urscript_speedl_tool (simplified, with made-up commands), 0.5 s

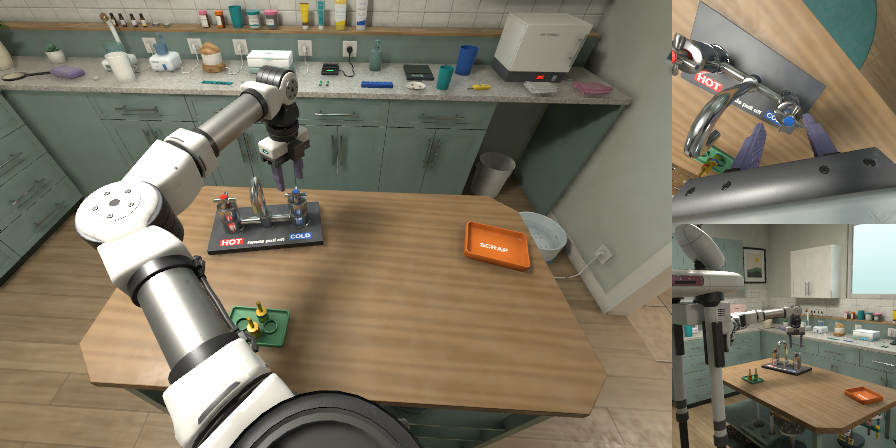R -114 444 586, 0 100 0, 62 0 78, 52. Base. Head -4 46. Camera 1460, 0 72 70, 100 0 0

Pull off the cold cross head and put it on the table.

speedl(in_tool([-0.019, 0.013, 0.091, -0.01, -0.01, -0.02]), a=5)
rq_move(134)
set_base([0.000, 0.000, 0.000])
set_head([0.00, 0.00])
